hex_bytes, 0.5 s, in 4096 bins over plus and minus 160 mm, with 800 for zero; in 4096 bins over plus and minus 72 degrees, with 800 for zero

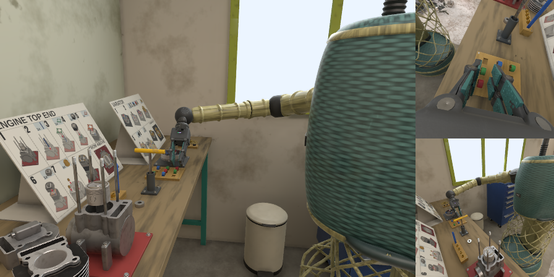R -123 365 1072, -7 68 -73, -99 1 11, 24. Base. Camera 422, 0 24 97, 100 -2 0

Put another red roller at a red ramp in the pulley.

7AD7FE847800800800EAC800800800
